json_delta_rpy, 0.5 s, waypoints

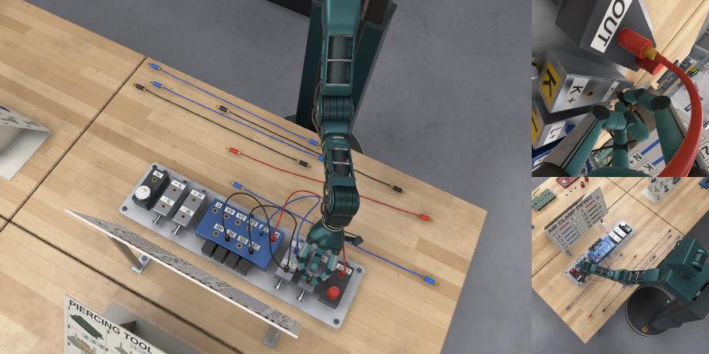R 649 233 73, 77 4 -64, 64 6 77, 20, tips 0 29 106, 13 8 153, -9 5 151. Base. Camera 975 245 1233, -40 -19 -90, -46 89 2

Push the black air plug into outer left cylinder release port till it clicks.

{"arm": {"position": {"x": -0.1, "y": -0.5, "z": -4.3}, "rotation": {"roll": 0.2, "pitch": 0.8, "yaw": 0.5}, "grip": 0.21, "thumb": {"thumb_x": 0.0, "thumb_y": -0.2, "thumb_z": -0.4}, "index": {"index_x": 5.2, "index_y": 2.6, "index_z": -0.6}, "middle": {"middle_x": -9.2, "middle_y": 4.9, "middle_z": 0.3}}}
